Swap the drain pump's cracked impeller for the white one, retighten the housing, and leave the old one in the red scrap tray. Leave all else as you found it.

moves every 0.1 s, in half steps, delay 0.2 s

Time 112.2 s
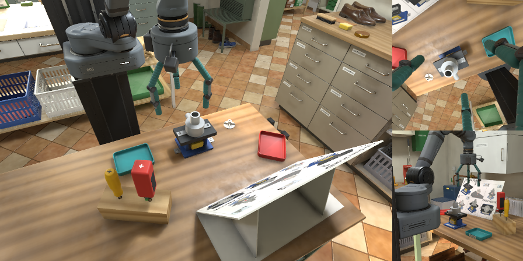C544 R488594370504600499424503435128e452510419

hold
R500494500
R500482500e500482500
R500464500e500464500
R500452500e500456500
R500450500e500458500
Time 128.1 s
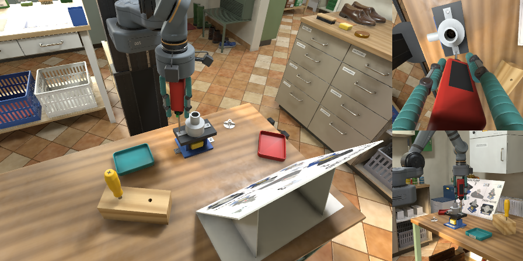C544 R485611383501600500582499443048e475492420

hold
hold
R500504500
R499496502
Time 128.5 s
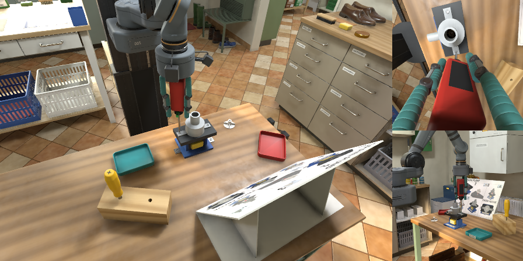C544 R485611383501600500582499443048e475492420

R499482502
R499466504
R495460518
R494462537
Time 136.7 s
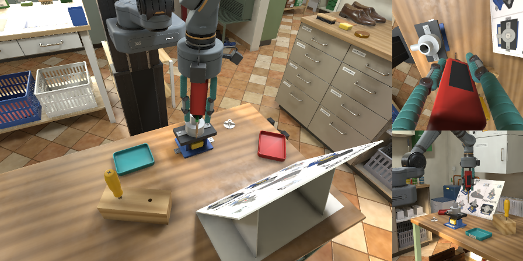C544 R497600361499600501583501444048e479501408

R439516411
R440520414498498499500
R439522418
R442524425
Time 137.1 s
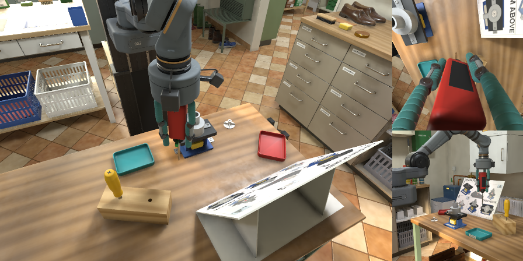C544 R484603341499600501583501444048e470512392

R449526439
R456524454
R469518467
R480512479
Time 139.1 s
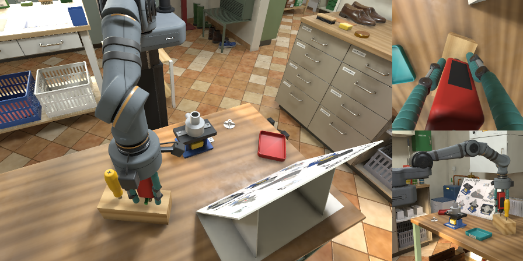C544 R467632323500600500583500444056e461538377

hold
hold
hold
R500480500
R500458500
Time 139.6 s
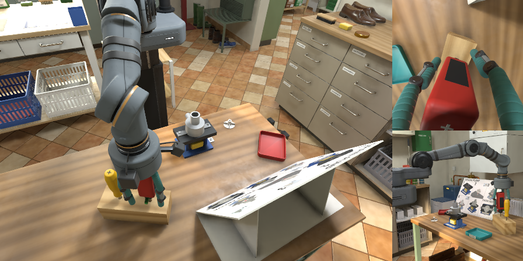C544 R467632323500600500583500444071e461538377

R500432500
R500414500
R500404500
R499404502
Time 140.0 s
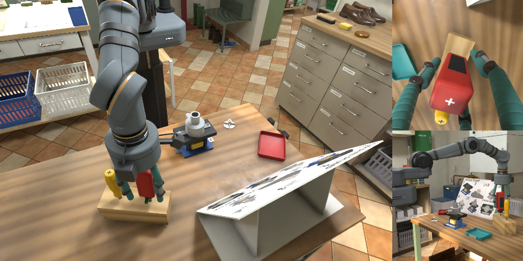C544 R467621322500600500583500444071e460530379

R501414506500502500500
R505430511497506501486
R512454525491514499500e517432547
R520474538484518494500e529418572
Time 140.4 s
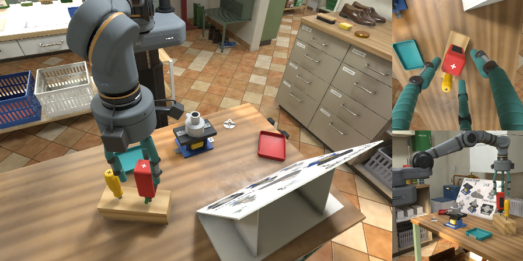C544 R468601323500600498582499443071e459521383

R525480548481522492500e531420586
R527486557478528490500
R530494563474536485500
R533500573472542481500
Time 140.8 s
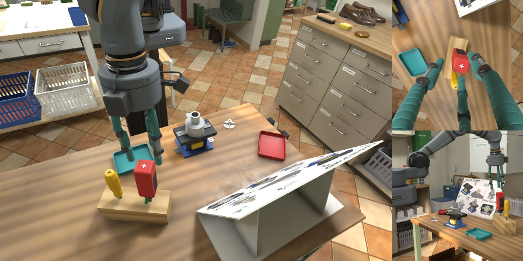C544 R472595331504599485573487432057e466503402

R540506584476550474500
R543512594487558469500
R541520597503562471500
R539526596517560475500
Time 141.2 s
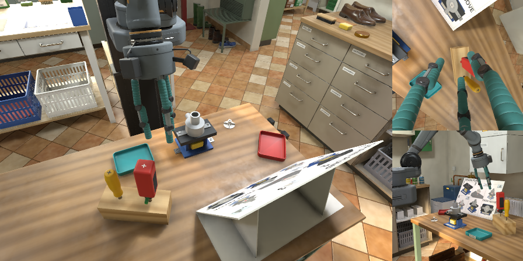C544 R481595348513592463541461417057e472492426

R540532592528554483500
R539534586538550490500
R537540585543548500500
R534542583543544507500
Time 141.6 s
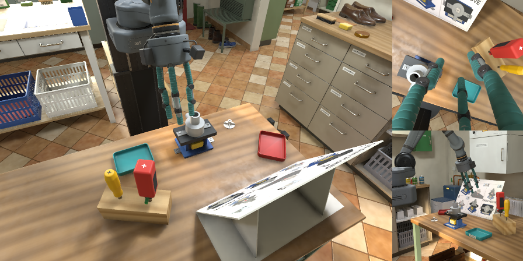C544 R490601369513594469494470405057e477490434

R526542573537536510500
R520538557527526511500
R515532539516514508500
R510524524508508506500
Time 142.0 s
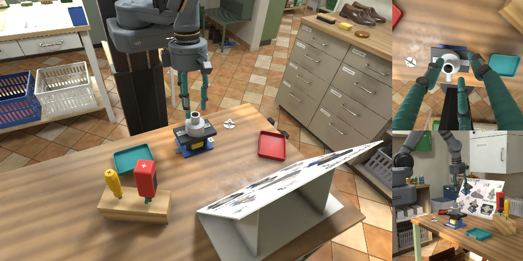C544 R497610386504600494465496406057e485495430

R506512513
hold
hold
hold
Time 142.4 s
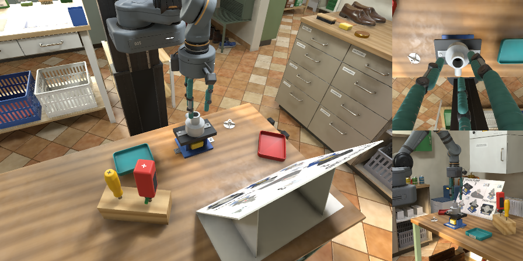C544 R499614390500600500460500408057e488497429

hold
hold
R499510502500500500491
R497522501
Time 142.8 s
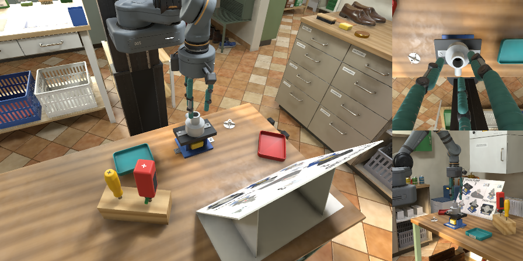C544 R499614390500600500460500408057e488497429

R497536501
R500544500
R500542500
R500530500500500500500
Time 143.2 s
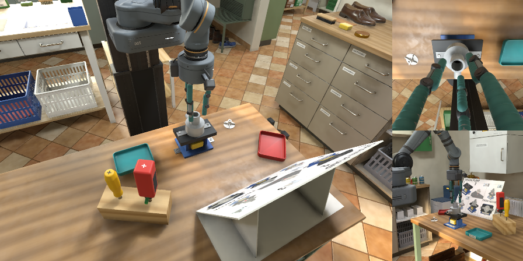C544 R498621390500600500460500408048e489500425

R500516500
hold
hold
R500498500500500500475
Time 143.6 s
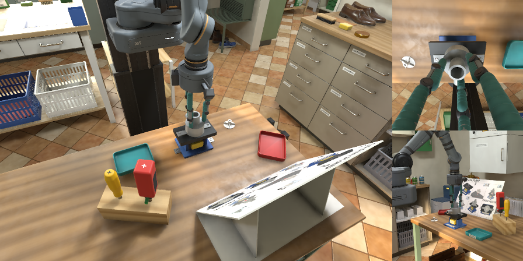C544 R498625390500600500460500408048e489503422

hold
R500500500
hold
hold
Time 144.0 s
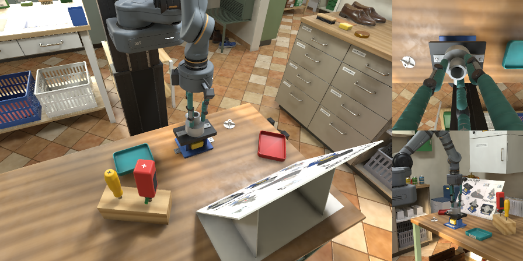C544 R498625390500600500460500408032e489503422

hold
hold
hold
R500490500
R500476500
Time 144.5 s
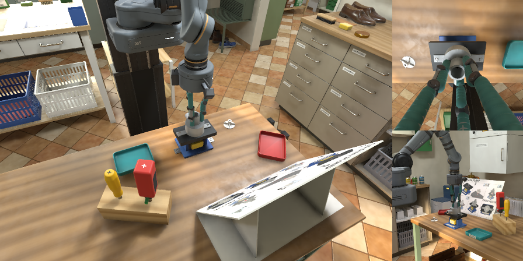C544 R498625390500600500460500408031e489503422

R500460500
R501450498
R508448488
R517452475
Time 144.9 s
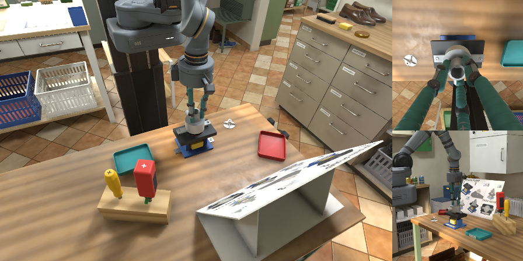C544 R498619390500600500460500408032e488498427

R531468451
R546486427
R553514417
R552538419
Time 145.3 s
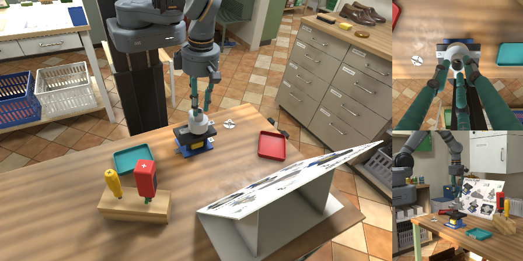C544 R503610383499600500460500408032e490500423

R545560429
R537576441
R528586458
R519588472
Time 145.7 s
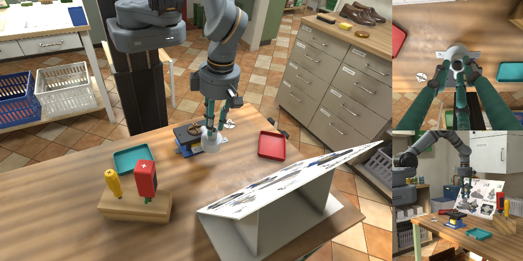C544 R514619366499600502460501408031e496515408

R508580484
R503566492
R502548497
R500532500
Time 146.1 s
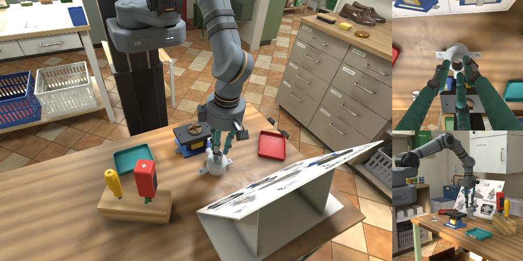C544 R517637360499600501460501408031e499528402

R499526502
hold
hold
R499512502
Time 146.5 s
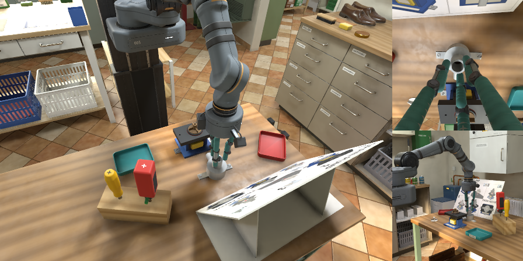C544 R517640360500600500460500408031e499529401

R499504502500500500517
R499502502
hold
hold
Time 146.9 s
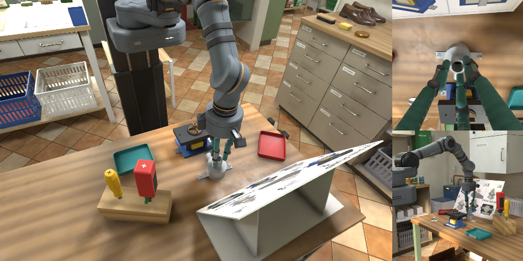C544 R517641360500600500460500408033e499529402

hold
hold
hold
hold
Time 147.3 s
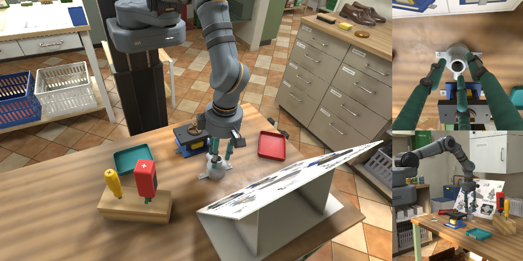C544 R517641360500600500460500408048e499529402

R500482500
R500464500
R499450504
R495444511502498501492
R481446528
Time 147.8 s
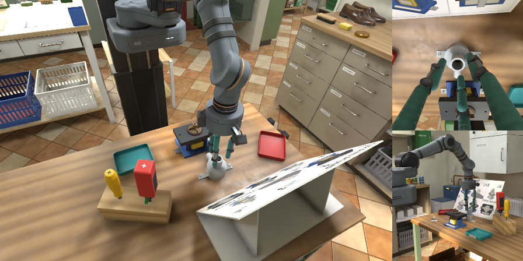C544 R517635360500600499460500408048e498524404

R468454548502498501500
R458464566500496500500
R452472576500496500500
R452484576502496501500
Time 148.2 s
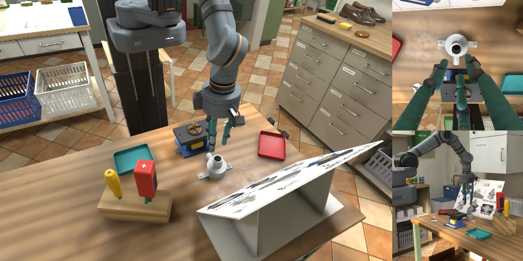C544 R512624368500600500462500408040e494511412

R456496569503496502500
R464508558503496502500
R472514546
R479514532
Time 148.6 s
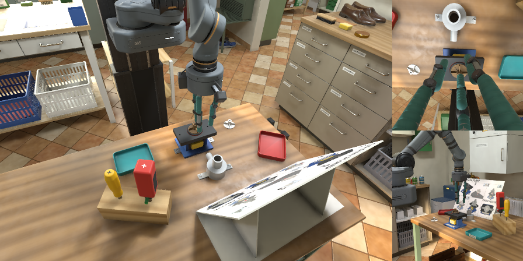C544 R502622384501600499465500406040e490503421

R487512520
R493508510
hold
hold
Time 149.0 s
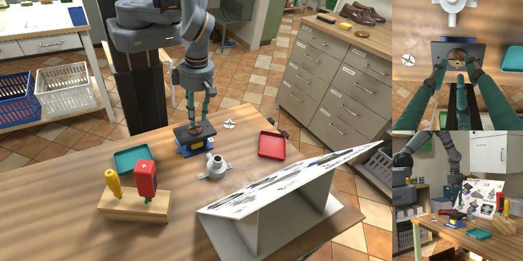C544 R498624390500600500465500406040e489502422

hold
R500516500500500500489
R503532499
R503532499
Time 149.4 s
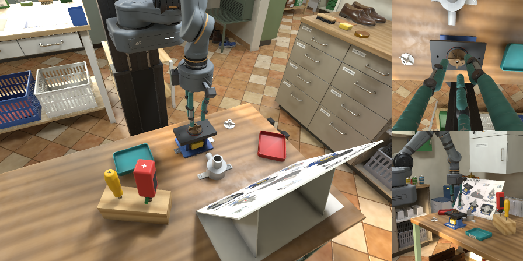C544 R498626390500600500465500406040e489503421

R500524500
R499514502
R500504500
hold
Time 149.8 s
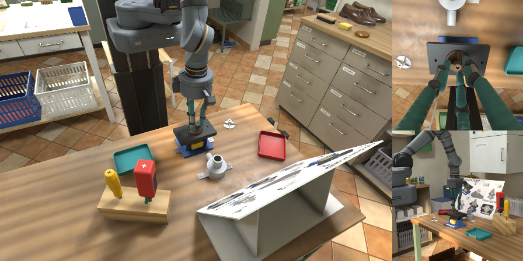C544 R499631390500600500465500406029e490507419

R500500500500500500478
hold
hold
hold
hold
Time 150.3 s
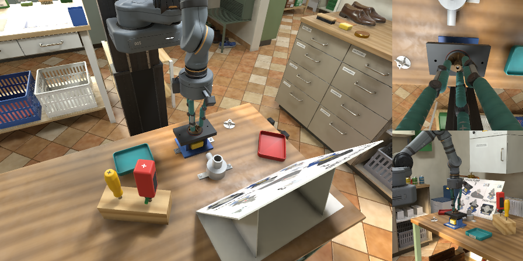C544 R499631390500600500465500406021e490507419

hold
hold
hold
R500484500
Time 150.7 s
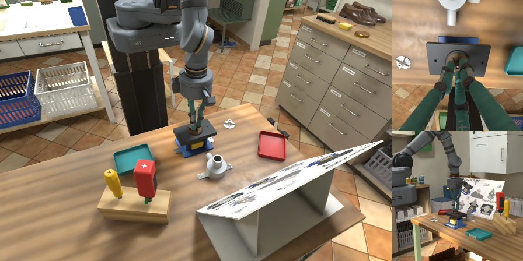C544 R499631390500600500465500406014e490507419

R501468498
R506460499
R514462500500498500500
R540476501
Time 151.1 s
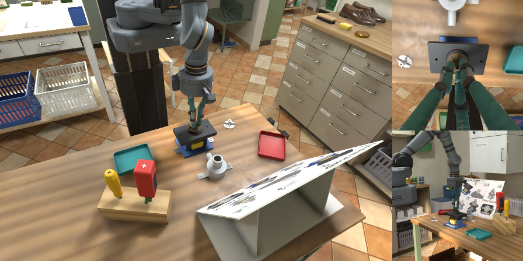C544 R499627390500600500465500406013e490503422

R569492498500496500500
R589508500502494501500
R602518499500494500500
R605524498498494499500
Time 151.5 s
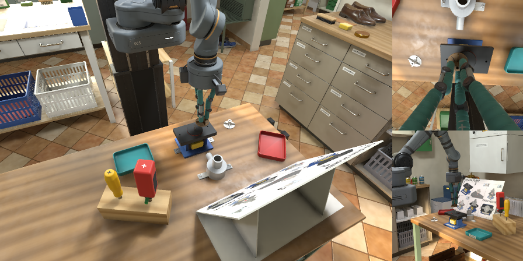C544 R510623390500600500468500405013e497504424

R605528498499492497500
R605532498499492497500
R603534497499492497500
R602536499499492497500
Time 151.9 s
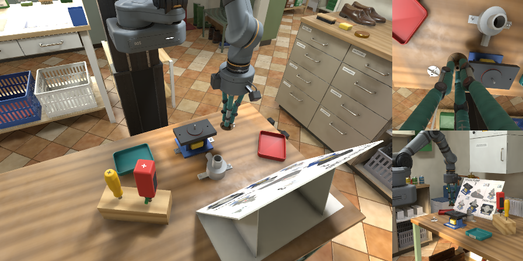C544 R533628390499600501473501404013e511515423

R599540499498494496500
R596542497498494496500
R589542497499494497500
R574538497499496497500
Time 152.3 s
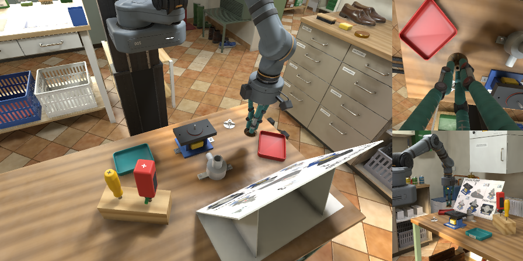C544 R555636389499600501478501403013e524530423

R561534495498496496500
R544526496
R527520496
R514510497
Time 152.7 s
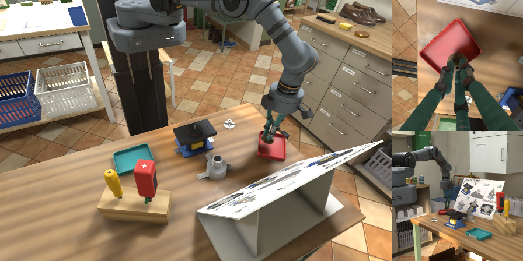C544 R570644389499600500481500402013e530546422

hold
hold
hold
R500516500
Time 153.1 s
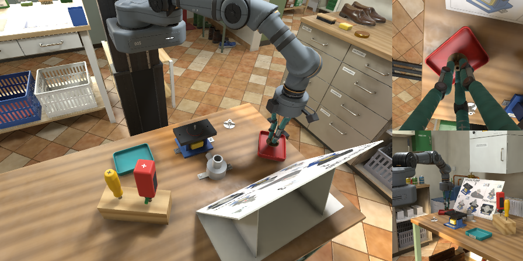C544 R573646389500600500481500402013e530549422

R498532499
R498534499
R501524498500500500516
R502514501
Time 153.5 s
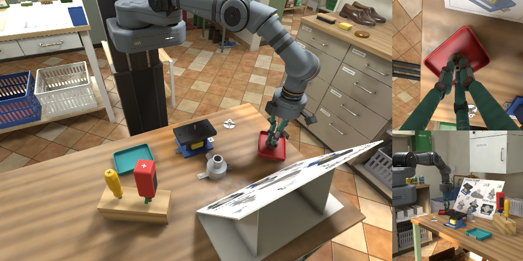C544 R572650389500600500481500402013e530553422

hold
R500500500
hold
hold
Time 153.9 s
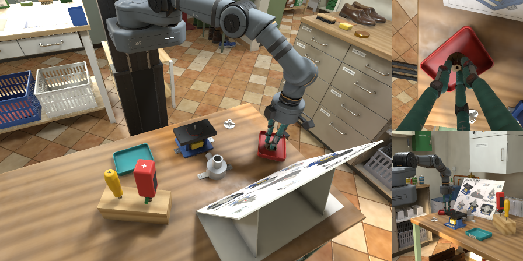C544 R573653389500600500481500402030e530555422

hold
hold
R500482500
R497462501500498500516
R484456513500496500500
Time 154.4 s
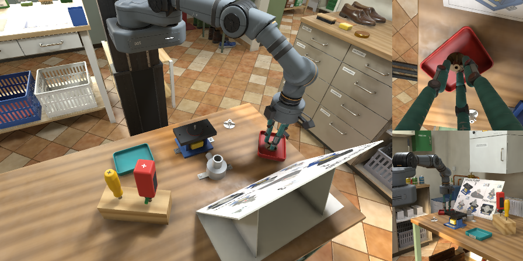C544 R573652389500600500481500402030e530554422

R464460532500492500500
R444468547500486500500
R429478559502482501500
R419490566501480503500e477426542
